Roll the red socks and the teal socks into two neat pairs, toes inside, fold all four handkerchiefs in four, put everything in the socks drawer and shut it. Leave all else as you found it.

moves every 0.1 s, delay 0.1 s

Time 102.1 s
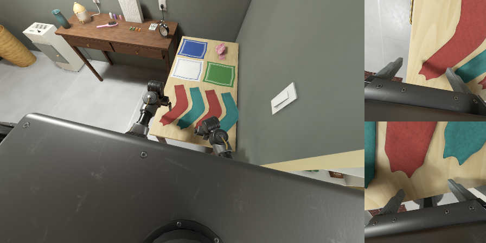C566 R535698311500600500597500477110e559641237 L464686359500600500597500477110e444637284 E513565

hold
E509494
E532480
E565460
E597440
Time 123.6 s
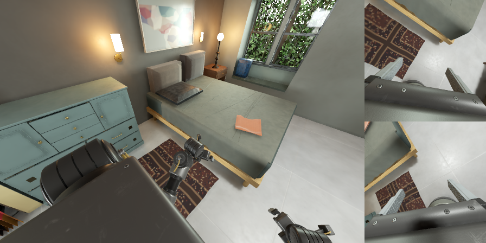C539 R609667267535588531539516409110e567648182 L543666356537588530582484446110e480649284 E550539

E599477
E566485
hold
hold
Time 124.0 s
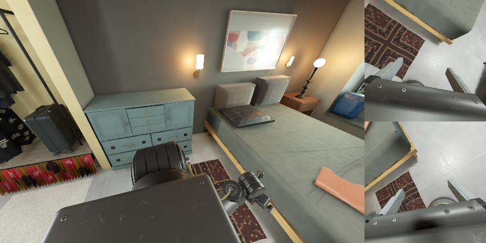C533 R614670209546588510491516402110e537651154 L599669318547588508546484413110e509651285 E578532

hold
hold
hold
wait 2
B501500499
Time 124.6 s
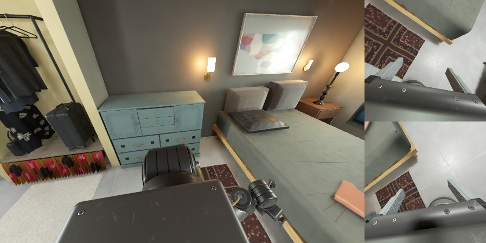C532 R613670206546588508488516402110e535651153 L602669315547588507544484411110e511652285 E580532

B504500494
B508500487
B512500479
B516500472
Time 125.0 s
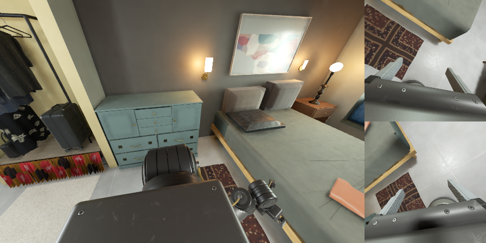C532 R614670206546588508488516402110e535651153 L602669315547588507544484411110e511652284 E580532

R501501499 L502500499 B520499466
B523499460
R500500499 B527499455
B531498449
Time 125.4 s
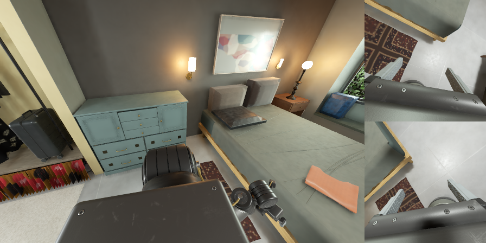C532 R614670205546588508488516402110e535651153 L602669315547588507544484411110e511652285 E580532

L501501499 B534498443
B536498440
B540497435
R500500499 B542497430
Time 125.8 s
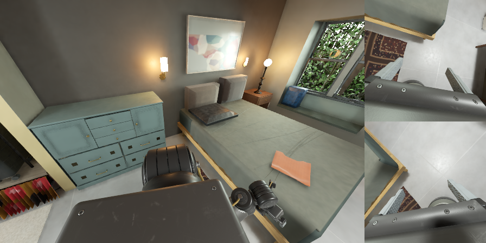C532 R613670205546588508488516402110e535651153 L602669315547588507544484411110e511652285 E580532

B544497429
B546497425
B548496422
B549496419
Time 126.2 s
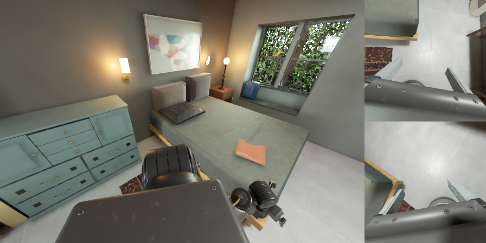C532 R613670205546588508488516402110e534651153 L602669315547588507544484411110e511652285 E580532

R500500498 B550496419
B550496420
L500499499 B551496417
B550496418
